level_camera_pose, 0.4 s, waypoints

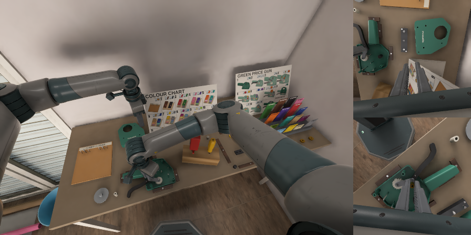R -134 708 243, 0 100 0, -87 0 50, 11. L -179 569 460, 0 100 0, -44 0 90, 18. Base. Camera 769, 0 76 65, 100 0 0
R466677311500600500413500550011 L455642365500600500456500590018 B500500500

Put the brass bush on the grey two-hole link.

R466679311500600500413500550000
